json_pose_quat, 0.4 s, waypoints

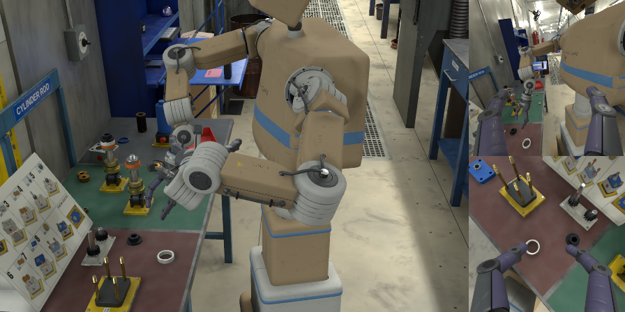R 422 -5 150, 44 25 -86, 50 -87 1, 63, tips 0 -40 146, 0 39 146. L 281 259 484, -22 -97 -7, -97 23 -6, 126, tips 0 75 146, 0 -74 147. Base. Camera 349 1364 1013, -11 -88 -46, -99 14 -3
{"right": {"position": [0.422, -0.005, 0.150], "rotation": [0.065, -0.932, -0.251, -0.252], "gripper": 0.063, "thumb": [0.000, -0.040, 0.146], "index": [0.000, 0.039, 0.146]}, "left": {"position": [0.281, 0.259, 0.484], "rotation": [0.521, 0.439, -0.584, 0.440], "gripper": 0.126, "thumb": [0.000, 0.075, 0.146], "index": [0.000, -0.074, 0.147]}, "base": [0.000, 0.000, 0.000]}

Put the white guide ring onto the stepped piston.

{"right": {"position": [0.410, 0.037, 0.069], "rotation": [0.082, -0.918, -0.295, -0.253]}}
